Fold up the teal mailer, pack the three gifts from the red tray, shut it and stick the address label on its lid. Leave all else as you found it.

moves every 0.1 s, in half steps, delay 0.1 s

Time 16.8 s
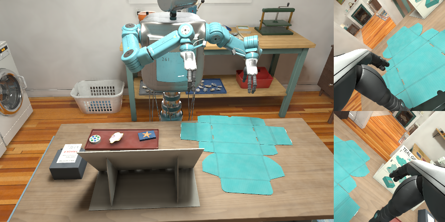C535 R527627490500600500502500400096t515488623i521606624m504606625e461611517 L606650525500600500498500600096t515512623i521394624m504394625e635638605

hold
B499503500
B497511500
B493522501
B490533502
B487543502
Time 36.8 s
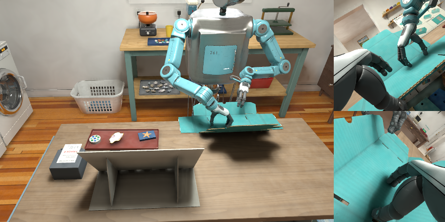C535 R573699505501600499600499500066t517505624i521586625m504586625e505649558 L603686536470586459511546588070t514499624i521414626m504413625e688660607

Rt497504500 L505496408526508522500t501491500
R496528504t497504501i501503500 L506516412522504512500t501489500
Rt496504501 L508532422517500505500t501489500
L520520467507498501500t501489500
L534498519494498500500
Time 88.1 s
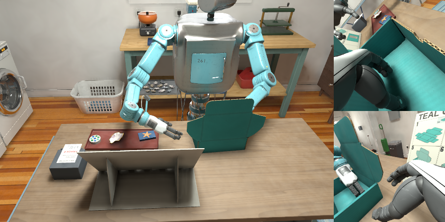C535 R509670458575554538545499411070t515504625i521589626m505589625e464642531 L561699472500600500599500517062t515495624i521418625m504418625e629646528

R564502503 Lm500499500
R561502508 Lt500493500i500501500
R536502526500506500500e478520535
R511504546500510500500 Lt500494500
R509502558500514500500 Li499500500
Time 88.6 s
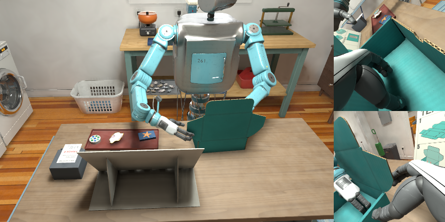C535 R523670459580550533539500408070t515504625i521589625m505589625e464647536 L561699472500600500599500517062t516495624i522418625m504418625e629645528

R518502556500518500500 Lt500495500
R534502551501518499500
R545502543501516499500i501496500 Lt500495501i500499501m500498501
R556500531500512497500 Lt500496501
R550500520499508499500i502495500
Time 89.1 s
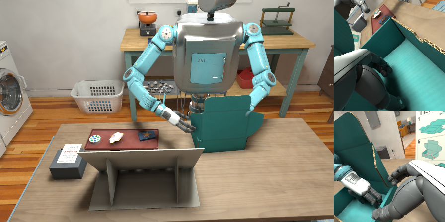C535 R528671473584551520523500403071t515504625i520592625m505589625e453652552 L561699472500600500599500517062t516495624i521418625m504418625e629645528

R497502503500496500500i502495501 Lt500495500
R436504486501484501500 L506526503t500493500i499501500m500499500
R405500478500480503500 L506504503t500492500m500501500
R403496480495480509500i500501500 L507474504
R416488487488476524500i500502500 L517438508m500501500
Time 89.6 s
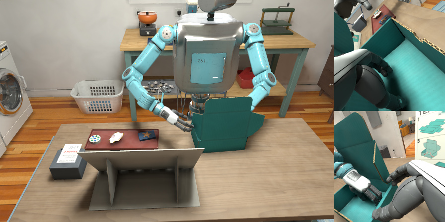C535 R522671473583551524528500404069t515504625i522587626m505589625e451650552 L562699472500600500599500517060t515492624i521417625m504417625e629646529

R431480495483474541500i499502500 L529412513t499502500i500497500m500498500
R441480499479474549500 L536408515
R450482500480476547500 L541410514501496501500
R472488501488484530500 L566428518506480506500t500502500e577482518
L595448522509464511500
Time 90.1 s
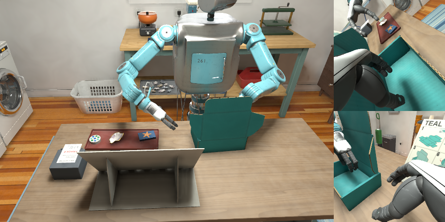C535 R503667472554579530549499413070t515504625i521589626m505589625e446639547 L569678475500600500598500518059t515490624i521416625m504416625e641641528

R500500500 L611458525510456515500
L611458525510454515500
L611458525510454515500
L611458525510454515500
L611460525510456515500
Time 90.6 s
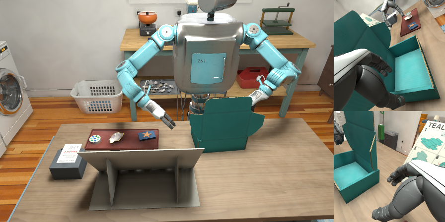C535 R501667472549582530551500414070t515504625i521589626m505589625e445638546 L596665482486599504583509554060t515491625i521416625m504416625e668639544

L602462523509458514500
L564476514506474508500
hold
hold
L499502499501500499500
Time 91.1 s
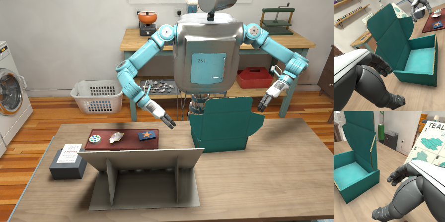C535 R501667472549582530551500414070t515504625i521589626m505589625e445638546 L616657486475597505563513576060t515491625i521416625m504416625e682633559

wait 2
L500500500
hold
R501500501 L501500501
R504500501 L501500501
L501500501
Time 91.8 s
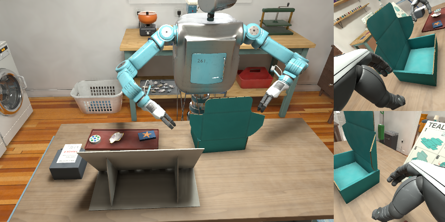C535 R502667472549582530551500414070t515504625i521589626m505589625e445638546 L616657486475597505563512576060t515491625i521416625m504416625e682633559

hold
hold
R448510506489490512500t500502500i500499500m500498500
R397520510479480522500t500503500i501500500m500499500
R374524513477474525500t500509500i500496500m500497500
R376524512477474525500t499500500i500502500m499500500
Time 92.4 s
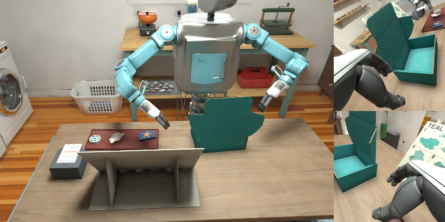C535 R491669473541587526557498418068t515506625i521588626m505588625e443636548 L616657486475597505563512576060t515491624i521416625m504416625e682633559

R377524510477474525500t500505500i500497500m500497500e475474520
R377524513477474525500t500497500i500500499m499500500
R377524513475474526500m500499500
R379528514475474526500m500501500
R387538511479476525500
